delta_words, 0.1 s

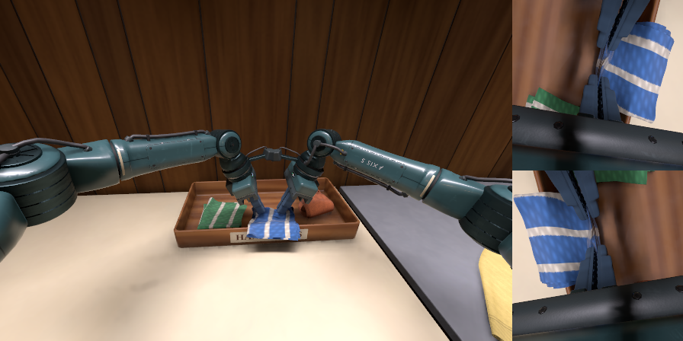R 71 355 450, -40 92 4, -5 -7 100, 3. L 10 352 447, 39 92 9, 6 8 -100, 3. Base. Camera 1211, 0 47 88, 100 0 0

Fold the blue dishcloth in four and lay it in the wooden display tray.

R down 19 away 22 tipaway 3 close 2 L left 5 down 18 away 23 tipaway 3 ccw 1 tipleft 1 close 2 B500500500
